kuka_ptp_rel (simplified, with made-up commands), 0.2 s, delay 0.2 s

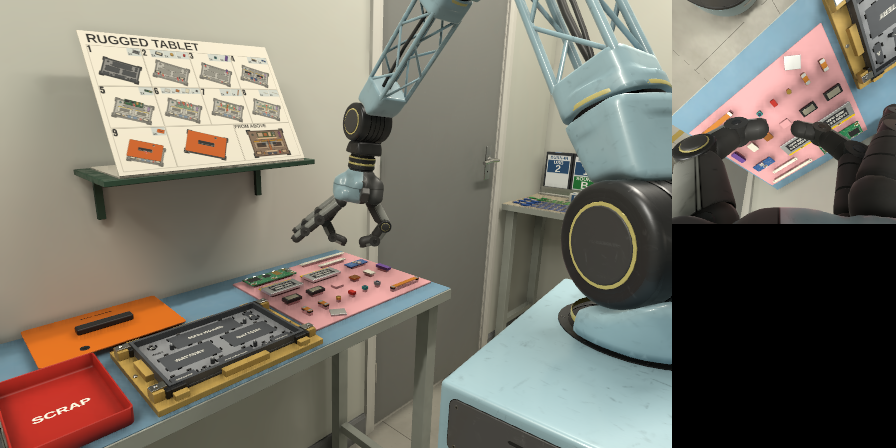R joints 35 29 18 111 -4 38 -62, 656 -194 147, 10 8 -99, 69 71 13, 26, tips 0 -31 157, 30 125 157, 0 19 160, -30 125 157. Torso joints 479. Base. Camera -9 570 461, 66 -71 -25, -73 -68 0

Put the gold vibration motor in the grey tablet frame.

PTP_REL {A1 -0.81, A2 2.66, A3 -0.75, A4 0.24, A5 -0.01, A6 -2.99, A7 1.34}
GRIP(17.4)
SET_thumb({thumb_x 0.0, thumb_y 1.3, thumb_z -0.2})
